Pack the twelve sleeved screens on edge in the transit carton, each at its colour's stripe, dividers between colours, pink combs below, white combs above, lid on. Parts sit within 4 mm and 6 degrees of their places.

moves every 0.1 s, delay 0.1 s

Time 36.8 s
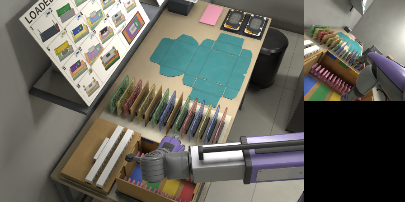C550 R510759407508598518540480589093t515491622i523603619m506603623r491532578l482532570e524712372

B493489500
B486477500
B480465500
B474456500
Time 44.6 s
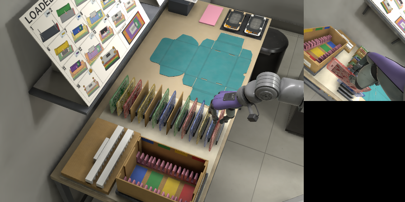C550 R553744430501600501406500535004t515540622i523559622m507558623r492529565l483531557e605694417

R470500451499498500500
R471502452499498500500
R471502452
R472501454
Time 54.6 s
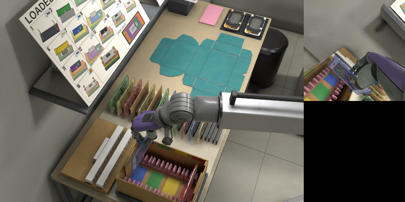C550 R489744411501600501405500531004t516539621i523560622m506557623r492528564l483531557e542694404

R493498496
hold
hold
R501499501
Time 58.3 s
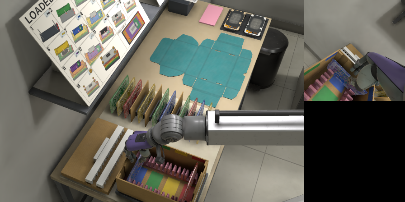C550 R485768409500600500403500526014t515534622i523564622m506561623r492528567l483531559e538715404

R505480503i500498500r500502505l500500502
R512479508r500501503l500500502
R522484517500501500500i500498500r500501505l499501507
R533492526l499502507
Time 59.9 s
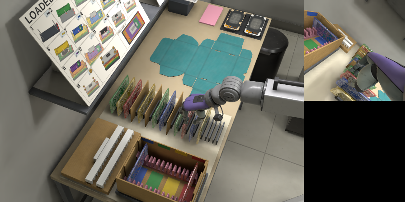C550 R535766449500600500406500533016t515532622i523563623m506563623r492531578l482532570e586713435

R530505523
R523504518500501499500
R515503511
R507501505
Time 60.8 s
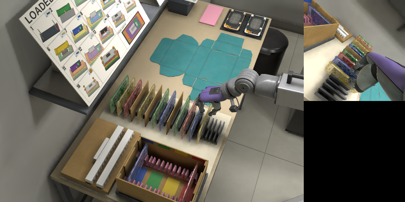C550 R549769460500600500407500535016t515532622i523563623m506563623r492531578l482532570e598715442

R502516499
R501515499t500502500i500497499m500499500
R501510500t500505500i500494499m500496500
R501504500i500496499
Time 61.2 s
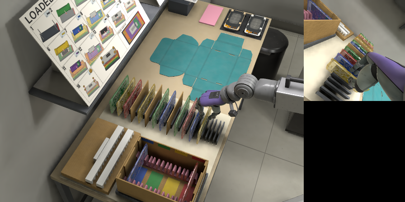C550 R549775459500600501407500536015t515532622i523562623m506563623r492531578l482532570e598720442

Rt500504500i500499500m500496500
R501500500t500504500i500505501m500496500
Rt500504500m500496500
Rt500500499i500499500m499500500
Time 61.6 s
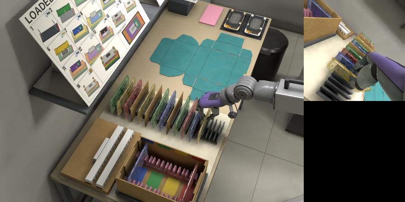C550 R549777459500600501407500536007t515537622i523560622m506558623r492531578l482532570e598721442

Rt501504498i500495499m500498499r500500499l501500500
Rt501509496i499492498m500496497r500499496l501499497
Rt501511495i499493498m500494497l502499496
Rt501511496i499495499r500499496
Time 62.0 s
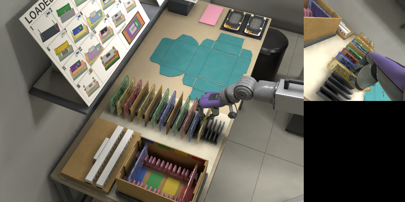C550 R549777459500600501407500536005t515538621i523559622m506558623r492531577l482532569e598721442

Rr500499496l502500496
R501494501r500499496l501499496
R501485501r500499496l501499496
R501475499r500499496l501499496
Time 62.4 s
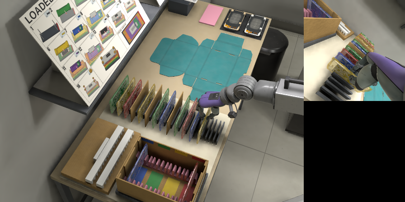C550 R549776459500600501407500536004t515539621i523558622m506557622r492530572l483531563e598721442

R500467497r500499496l501500497
R496463490r500499496l500500497
R491460480500499501500r500499496
R487459470
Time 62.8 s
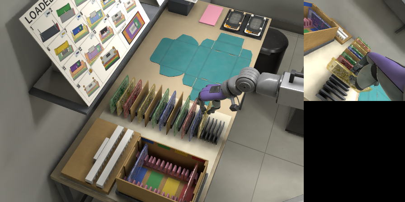C550 R548763457500600501407500536004t515539621i523558622m506557622r492529568l484530559e598711440

R486458465500498500500r500500497l500501499
R483461463
R480467462499498500500
R476477459r499501497l501500500
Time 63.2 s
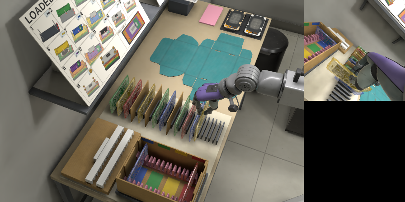C550 R541747443500600501406500534004t515539621i523558622m506557622r492528565l483531557e594698430

R472487456
R469495454500499500500
R467499453
R467501453500498501500
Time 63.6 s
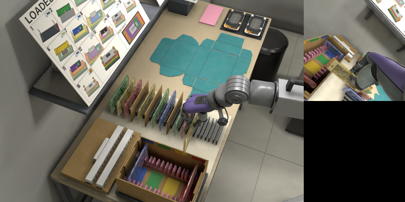C550 R530743425500600501406500533004t515539621i523558622m506557622r492529564l483531557e583693416

R467501452499498501500
R468502455
R472501460
R477500467500499500500
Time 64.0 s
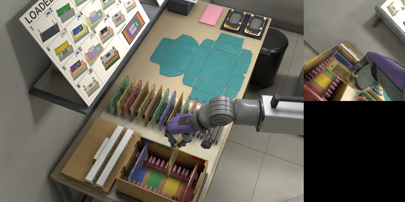C550 R516744406500600501405500532004t515539621i523558622m506557622r492529564l483531556e571694401

R483499475
R490499485
R496499493
R500499499
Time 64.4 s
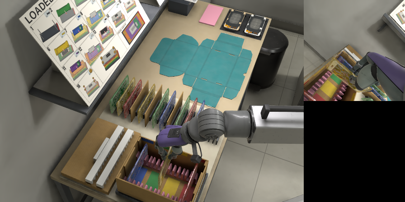C550 R510744397501600501405500531004t515539621i523558622m506557622r492529564l483531556e563694392

hold
hold
hold
R502501501500502501500
R502504501499505501500
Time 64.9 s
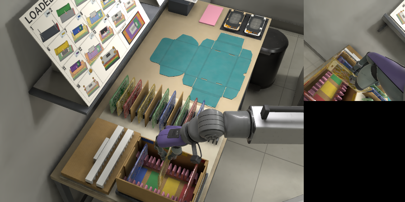C550 R510744397500600501405500531004t515539621i523558622m506557622r492529564l483531556e563694392

R502512500500505501500
R502520500500503501500
R502529500
R501532501
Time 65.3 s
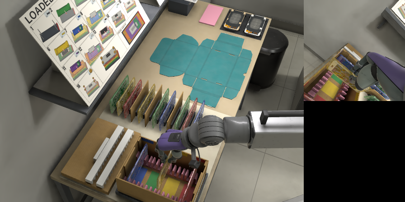C550 R510751397499600500407499536004t515539621i523558622m506557622r492529564l483531556e563699391

R501531500
R501526500
R501520500
R501516501
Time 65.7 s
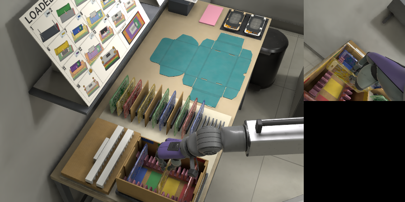C550 R510763397499600500407499536004t515539621i523558622m506557622r492529564l483531556e563709391

R501514501
R501513500
R501513500t501509497
R501512500
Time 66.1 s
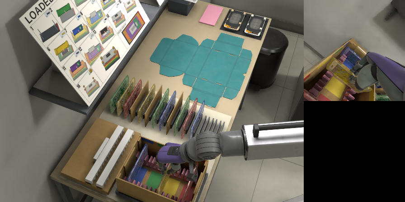C550 R510769397499600500407499536004t515539621i523558622m506557622r492529564l483531556e563715391

R501508500
hold
hold
hold
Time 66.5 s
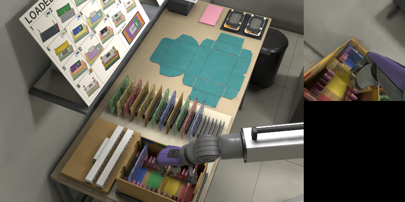C550 R510772397499600500407499536004t515539621i523558622m506557622r492529564l483531556e563718391

R501499501t500505498i500498499m500497499r500500499l500500501
Rt500500499i500501500m501500500r500500501l501500500
Rt500499500m500501500r499500500l501500500
R501499500i500501500r500500499l501500500
Rt500499500i500501500m499501500r500500499
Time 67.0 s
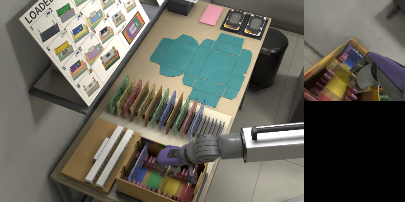C550 R510772397499600500407499536006t515537621i523559622m507558623r492529565l483531556e563718391

Rt500499500i500501500m500501500
Rt500497500i500503501m500503500
Rt500497500r500500501l500500502
Rt500497500m500503500r500500505l500499505
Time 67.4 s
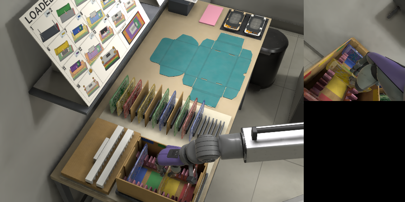C550 R510772397499600500407499536009t515536622i523560622m506560623r492529565l483531556e563718391

Ri500501500r499502509l499501507
R501494500l500500508
R501486500r500501505l500502508
R502476503r500501503l500501503
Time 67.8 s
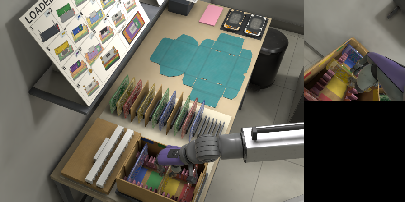C550 R510772397499600500407499536014t515533622i523563623m506563623r492530572l482531563e563718391

R504468506t500499500r500501503l500501502
R510471518r499501503l500501502
R517483534l500501504
R523495547500500499500
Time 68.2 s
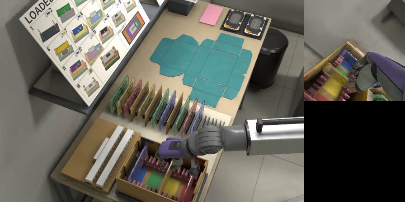C550 R511761400499600501407498536015t514532622i523563623m506563623r491531576l482532567e565709393

R526501553
R527503553
R527504553500500500500
R526506553l500500501
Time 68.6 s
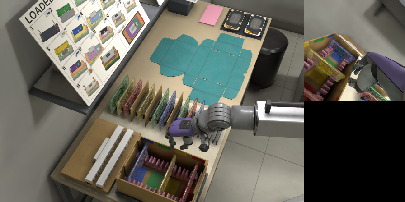C550 R521761420499600500407499536016t514532622i523563623m506563623r491532578l482532570e573708410

R526509553
R526510552
R527510552
R526510550
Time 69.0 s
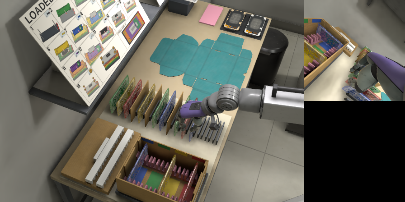C550 R531764441499600500407499536016t514532622i523563623m506563623r491532579l482532570e582711427

R523509545
R518507537
R514504527
R509502517
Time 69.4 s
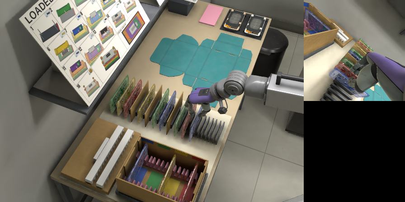C550 R539768459499600500407499536016t514532622i523563623m506563623r491532579l482532570e590715442

R505501508
hold
hold
hold
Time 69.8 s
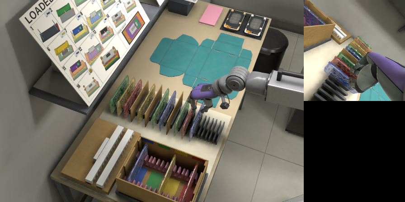C550 R541769463499600500407499536016t514532622i523563623m506563623r491532579l482532570e591715446

hold
R502505499
R503511498
R503515498500499499500
R502514499t501501500i500498499m500499500
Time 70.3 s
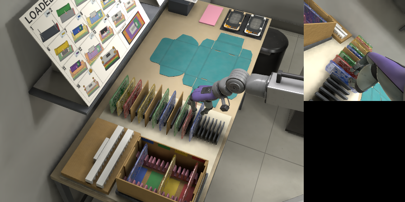C550 R542772463500600500407500536016t514532622i523563623m506563623r491532579l482532570e592717445

R501510500t501504500i500495499m500496500
R501505500i500496499
Rt500504500i500499500m500496500
Rt500503500i500499500m500496500
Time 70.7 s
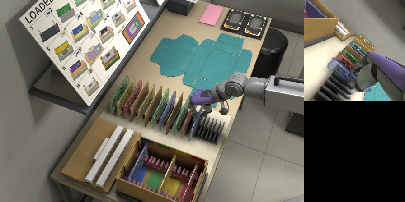C550 R542776462501600500406500535009t515535622i523559622m506559623r491532579l482532570e591721445

Rt500503500i501500500m500496500
Rt500503500i500498499m500499500
Rt500499500i500496499m500501500
hold
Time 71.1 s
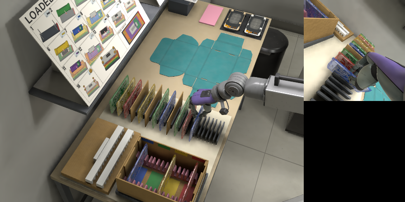C550 R542776462501600500406500535006t515537622i524558622m507557623r491532579l482532570e591721445

Rt500504499i500502501m500496499
Rt501509497i499500500m499494498r501499496l501500498
Rt501513495i499497499m499493497l502499496
R501494500m499493497
R501485500t501511496m500492497r500499496l501499496
R501475500r500499496l501499496
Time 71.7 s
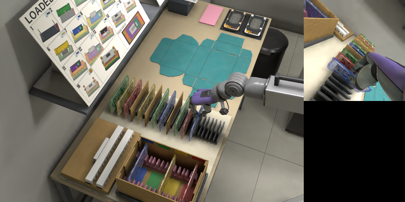C550 R542776462501600500406500535004t515539621i524558622m506557623r492531575l483531566e591721445

R501469498r500499496
R497464492r500499496l501500496
R492462480r500499496
R488460471
